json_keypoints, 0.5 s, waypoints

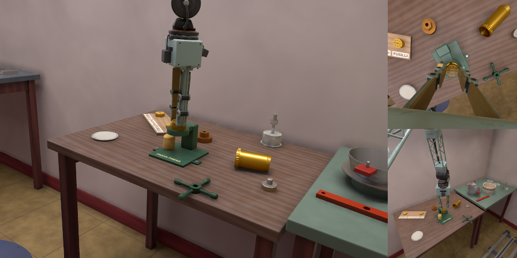R 422 -611 901, 0 1 -100, -64 -77 0, 40. Camera -471 -1132 1198, 84 44 -31, 48 -87 7
{"arm": {"points": [422.0, -611.4, 1021.1, 441.6, -587.6, 901.2, 402.9, -634.0, 900.9]}}

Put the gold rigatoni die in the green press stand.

{"arm": {"points": [422.1, -610.9, 1016.1, 447.7, -580.2, 896.3, 397.2, -640.6, 895.9]}}
